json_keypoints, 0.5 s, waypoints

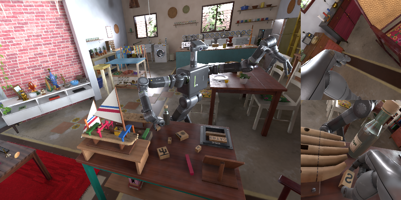R 92 -544 965, -18 1 -98, -12 99 3, 23, tips 15 20 124, 15 73 125, 6 44 73, -10 40 64, -21 39 58. L 567 206 1343, 0 0 -100, -100 0 0, 96, tips 15 12 123, 21 -106 124, 4 -106 125, -13 -107 122, -28 -104 102. Base. Camera 891 -1081 1710, -76 47 -45, 56 82 -10
{"right": {"points": [113.2, -545.0, 1083.1, 94.7, -565.9, 964.4, 89.6, -522.8, 965.5], "thumb": [15.2, 20.1, 124.3], "index": [15.3, 73.0, 125.5], "middle": [6.4, 43.9, 72.6], "ring": [-9.8, 40.1, 64.5], "little": [-21.2, 39.3, 58.1]}, "left": {"points": [566.7, 206.3, 1463.2, 508.7, 206.4, 1343.3, 624.7, 206.4, 1343.2], "thumb": [15.1, 12.0, 123.1], "index": [21.1, -105.6, 124.2], "middle": [4.0, -106.2, 125.3], "ring": [-12.5, -106.9, 121.5], "little": [-28.1, -104.4, 102.2]}, "base": [0.0, 0.0, 0.000]}

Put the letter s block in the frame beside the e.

{"right": {"points": [127.7, -539.6, 1104.2, 108.3, -552.7, 985.7, 105.0, -525.3, 986.4], "thumb": [15.4, 28.8, 122.3], "index": [16.3, 63.0, 123.5], "middle": [6.4, 43.7, 67.7], "ring": [-9.8, 40.2, 59.6], "little": [-20.3, 40.4, 54.8]}, "left": {"points": [567.0, 206.4, 1463.2, 508.8, 206.4, 1343.3, 624.8, 206.4, 1343.1]}, "base": [-0.1, -0.1, 0.000]}
